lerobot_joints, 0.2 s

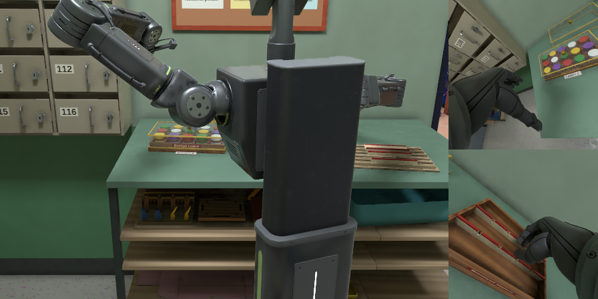R joints 69 63 -72 78 46 -59 54, 623 -481 77, 9 -7 -99, 86 -50 12, 12, tips 13 27 104, 20 52 105, 5 52 105, -9 34 55, -18 33 50. L joints -15 129 31 125 95 -55 59, 462 236 278, 0 0 -100, -100 0 0, 81, tips 13 10 103, 18 -89 104, 3 -90 105, -11 -90 102, -24 -88 86. Torso joints 668. Base. Camera -937 518 581, 88 -34 -34, -36 -93 1
{"right_j1.pos": 69.4, "right_j2.pos": 63.2, "right_j3.pos": -72.0, "right_j4.pos": 78.2, "right_j5.pos": 46.4, "right_j6.pos": -58.6, "right_j7.pos": 54.3, "right_grip.pos": 15, "right_thumb_x.pos": 12.8, "right_thumb_y.pos": 26.8, "right_thumb_z.pos": 104.2, "right_index_x.pos": 20.3, "right_index_y.pos": 51.7, "right_index_z.pos": 105.4, "right_middle_x.pos": 5.4, "right_middle_y.pos": 51.9, "right_middle_z.pos": 105.2, "right_ring_x.pos": -8.5, "right_ring_y.pos": 33.8, "right_ring_z.pos": 55.5, "right_little_x.pos": -17.7, "right_little_y.pos": 32.9, "right_little_z.pos": 50.1, "left_j1.pos": -14.7, "left_j2.pos": 128.6, "left_j3.pos": 30.5, "left_j4.pos": 124.6, "left_j5.pos": 95.2, "left_j6.pos": -55.0, "left_j7.pos": 59.4, "left_grip.pos": 100, "left_thumb_x.pos": 12.6, "left_thumb_y.pos": 10.3, "left_thumb_z.pos": 103.3, "left_index_x.pos": 17.8, "left_index_y.pos": -89.0, "left_index_z.pos": 104.3, "left_middle_x.pos": 3.4, "left_middle_y.pos": -89.5, "left_middle_z.pos": 105.2, "left_ring_x.pos": -10.6, "left_ring_y.pos": -90.1, "left_ring_z.pos": 102.1, "left_little_x.pos": -23.7, "left_little_y.pos": -87.9, "left_little_z.pos": 85.7, "t1.pos": 668.4, "forward.pos": 0.0, "left.pos": 0.0, "turn_left.pos": 0.0}

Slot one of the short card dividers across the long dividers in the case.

{"right_j1.pos": 69.4, "right_j2.pos": 63.2, "right_j3.pos": -72.0, "right_j4.pos": 78.2, "right_j5.pos": 46.4, "right_j6.pos": -58.6, "right_j7.pos": 54.3, "right_grip.pos": 30, "right_thumb_x.pos": 11.8, "right_thumb_y.pos": 11.8, "right_thumb_z.pos": 106.2, "right_index_x.pos": 18.3, "right_index_y.pos": 69.7, "right_index_z.pos": 107.4, "right_middle_x.pos": 4.4, "right_middle_y.pos": 39.9, "right_middle_z.pos": 93.2, "right_ring_x.pos": -8.7, "right_ring_y.pos": 34.2, "right_ring_z.pos": 54.7, "right_little_x.pos": -18.1, "right_little_y.pos": 32.9, "right_little_z.pos": 49.5, "left_j1.pos": -14.7, "left_j2.pos": 128.6, "left_j3.pos": 30.5, "left_j4.pos": 124.6, "left_j5.pos": 95.2, "left_j6.pos": -55.0, "left_j7.pos": 59.4, "left_grip.pos": 100, "left_thumb_x.pos": 12.6, "left_thumb_y.pos": 10.3, "left_thumb_z.pos": 103.3, "left_index_x.pos": 17.8, "left_index_y.pos": -89.0, "left_index_z.pos": 104.3, "left_middle_x.pos": 3.4, "left_middle_y.pos": -89.5, "left_middle_z.pos": 105.2, "left_ring_x.pos": -10.6, "left_ring_y.pos": -90.1, "left_ring_z.pos": 102.1, "left_little_x.pos": -23.7, "left_little_y.pos": -87.9, "left_little_z.pos": 85.7, "t1.pos": 668.4, "forward.pos": -0.2, "left.pos": -0.2, "turn_left.pos": 0.0}
